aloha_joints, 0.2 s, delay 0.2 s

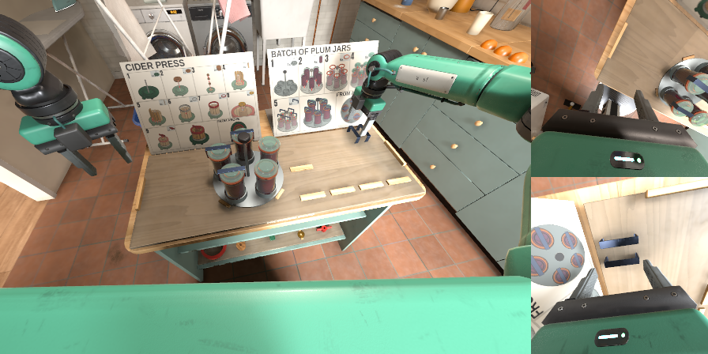R joints 98 41 -111 70 -79 77 -76, 720 -354 73, 1 0 -100, -98 -21 -1, 86. L joints 109 72 -89 130 107 -101 90, 407 321 229, 0 0 -100, 50 -86 0, 57. Torso joints 558. Camera 129 -1 540, 60 -1 -80, -2 -100 0
[1.902, 1.256, -1.549, 2.273, 1.867, -1.760, 1.572, 0.52, 1.716, 0.718, -1.932, 1.219, -1.375, 1.351, -1.324, 0.78, 0.558]

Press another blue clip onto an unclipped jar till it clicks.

[1.903, 1.256, -1.549, 2.272, 1.868, -1.761, 1.572, 0.52, 1.717, 0.722, -1.970, 1.228, -1.361, 1.317, -1.292, 0.78, 0.557]
